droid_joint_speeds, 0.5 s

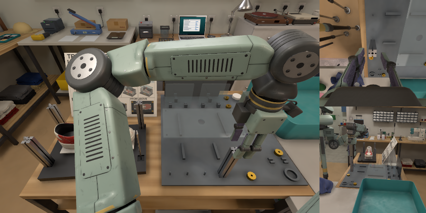R joints 5 112 66 120 59 98 -13, 336 -345 188, -1 0 -100, 88 -48 -1, 44. Torso joints 618. Base. Head -29 41. Camera 230 -40 535, 66 -36 -66, -48 -88 0

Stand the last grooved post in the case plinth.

[-0.01, -0.09, 0.17, 0.14, 0.15, -0.14, -0.03, 0.70, 0.000, 0.000, 0.000, 0.000, 0.00, 0.00]
